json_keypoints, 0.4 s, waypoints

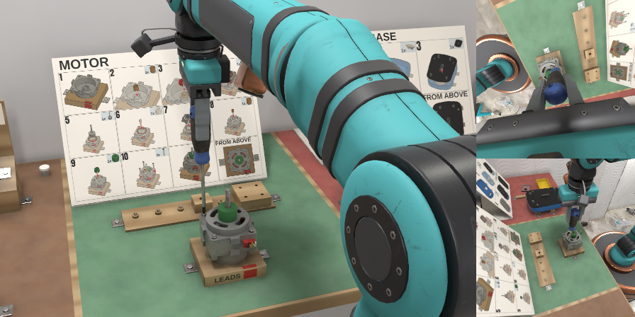R 560 -67 256, -1 0 -100, 96 -27 -1, 33. Camera -180 280 655, 76 -43 -49, -48 -88 2
{"arm": {"points": [560.1, -67.2, 376.4, 534.0, -59.8, 256.6, 585.0, -74.3, 256.3]}}

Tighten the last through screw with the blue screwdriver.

{"arm": {"points": [554.7, -67.0, 377.0, 546.9, -74.1, 257.0, 562.0, -59.9, 257.0]}}
